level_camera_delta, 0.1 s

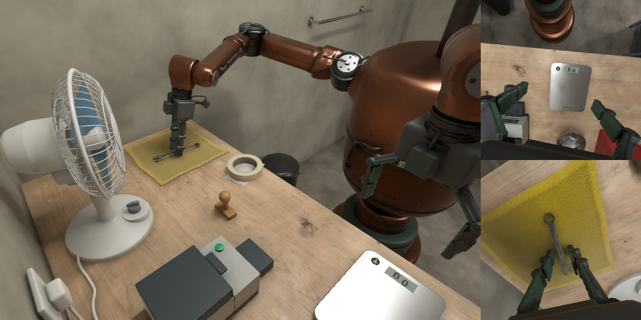R -223 536 783, -20 97 -13, 52 0 -85, 34. L 277 371 312, 0 100 0, 52 0 -85, 138. Camera 565, 0 60 80, 100 1 0

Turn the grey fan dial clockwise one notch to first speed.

R500463493499500503500 L500500500
